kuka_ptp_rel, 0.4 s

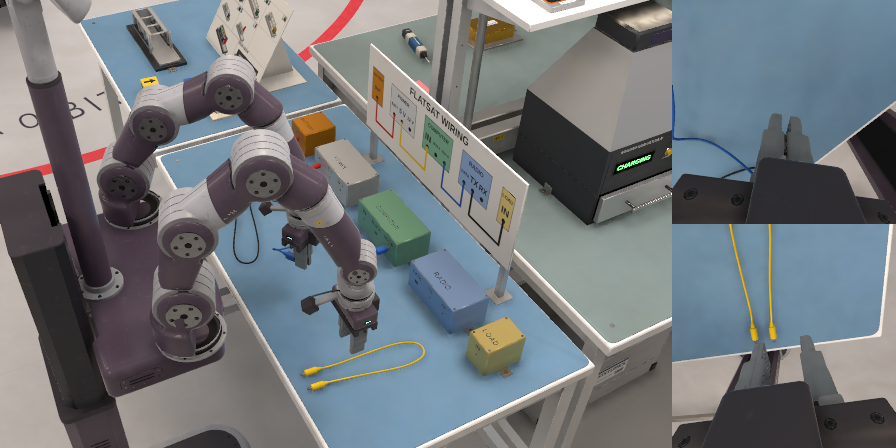R joints 19 9 28 116 7 28 -27, 350 -272 179, 1 6 -100, 2 -100 -6, 33. L joints -25 30 23 106 2 21 -35, 385 34 104, 0 -1 -100, -85 -53 1, 7. Torso joints 790. Base. Camera -120 -1123 1349, 34 66 -67, 90 -44 1

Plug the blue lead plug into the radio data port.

R: PTP_REL {A1 -2.76, A2 7.70, A3 2.25, A4 -9.87, A5 32.01, A6 15.28, A7 -23.27}
R: GRIP(37.2)
L: PTP_REL {A1 10.39, A2 6.65, A3 -4.48, A4 -11.46, A5 20.86, A6 13.09, A7 2.32}
L: GRIP(0.0)
